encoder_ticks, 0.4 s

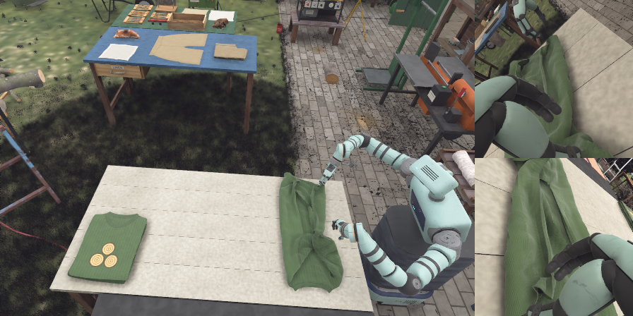R joints 87 70 -41 103 112 -85 32, 612 -173 80, 1 -1 -100, 70 72 0, 40, tips 12 13 105, 18 65 105, 3 66 105. L joints 95 64 -41 84 140 -102 -2, 615 174 119, 0 1 -100, -20 98 1, 41, tips 13 -13 104, 18 -66 105, 4 -66 105. Torso joints 75. Base. Camera 1108 909 1372, 1 -69 -73, -100 -6 4
3042,2841,1578,3220,3320,1077,2407,40,12,13,105,18,65,105,3,66,105,3127,2774,1583,3007,3638,887,2025,41,13,-13,104,18,-66,105,4,-66,105,75,0,0,2048

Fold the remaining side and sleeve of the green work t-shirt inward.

3038,2847,1580,3225,3321,1080,2411,40,12,13,105,18,65,105,3,66,105,3126,2766,1586,2999,3643,884,2010,41,13,-12,105,18,-66,105,4,-66,105,75,0,0,2048
